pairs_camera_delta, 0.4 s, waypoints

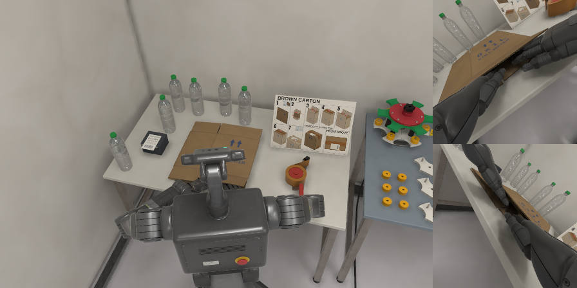R 81 299 1787, -1 50 87, -34 -82 47, 30, tips 56 104 75, 27 144 97, 4 153 102, -17 144 98, -40 121 87. L -60 273 1815, 25 68 69, -43 71 -56, 31, tips 56 -104 75, 26 -144 96, 5 -155 101, -18 -146 96, -40 -124 85. Base. Camera 2228, -7 -68 -73

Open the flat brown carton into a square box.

R: position x=-22 y=-56 z=-22 rotation rx=+0.3 ry=+0.0 rz=+0.0 grip=-1 thumb thumb_x=-1 thumb_y=+0 thumb_z=+1 index index_x=+0 index_y=-1 index_z=+1 middle middle_x=+0 middle_y=+0 middle_z=+0 ring ring_x=+0 ring_y=+0 ring_z=+0 little little_x=+0 little_y=+2 little_z=-3 | L: position x=-2 y=+14 z=+3 rotation rx=-3.7 ry=-0.9 rz=+1.0 grip=-3 index index_x=+0 index_y=+1 index_z=+0 middle middle_x=-1 middle_y=+6 middle_z=+7 ring ring_x=+0 ring_y=+12 ring_z=+12 little little_x=+0 little_y=-1 little_z=-1 | base forward=+0 left=+0 turn_left=+0.0
